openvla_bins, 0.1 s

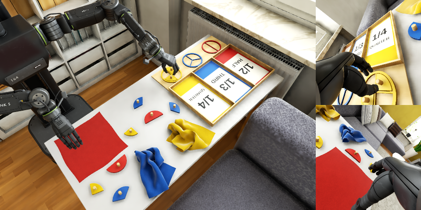R -341 124 911, 5 58 81, 68 58 -45, 81, tips 13 -10 103, 18 89 104, 3 90 105, -11 90 102, -24 88 86. L 65 -173 1179, 14 53 83, -95 -16 27, 29, tips 13 -19 105, 20 -60 105, 6 -60 106, -8 -33 56, -18 -33 50. Base. Camera 926, -5 -58 -81

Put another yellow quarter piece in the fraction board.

128 128 128 128 128 128 255 128 128 128 128 128 128 128 128 128 128 128 128 128 128 128 122 134 122 127 128 140 90 128 128 128 128 128 128 128 128 128 128 128 128 128 128 128 128 128 128
